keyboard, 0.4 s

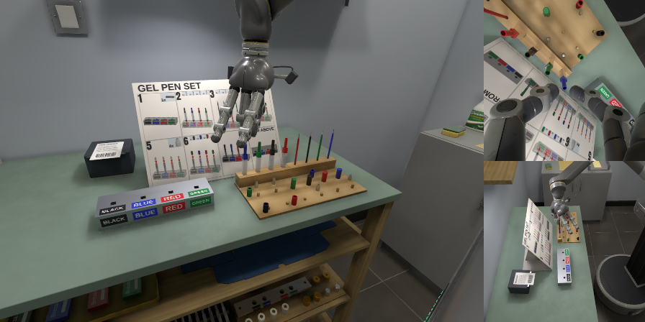R 26 218 593, -2 100 -6, -41 -6 -91, 15, tips 0 -20 176, 30 124 158, 0 18 178, -30 124 158. Camera 389, 1 46 89, 100 -3 0

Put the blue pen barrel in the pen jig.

> a9 f6 w1 q2
